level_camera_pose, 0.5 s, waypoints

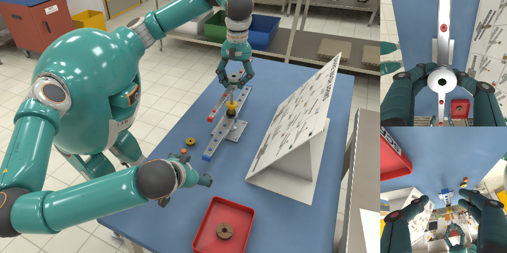R -13 551 459, 27 70 67, -85 -15 50, 58, tips 0 -38 146, 12 37 146, -12 37 147. L 124 462 738, 1 100 0, 89 -1 -46, 26, tips 0 21 144, 12 -22 146, -12 -21 146. Base. Camera 663, -2 66 76, 100 4 0
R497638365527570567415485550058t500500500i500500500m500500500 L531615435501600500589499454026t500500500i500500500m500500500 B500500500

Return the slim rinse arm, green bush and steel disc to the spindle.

L531622435501600500589499454011t500479491i500518494m500516495
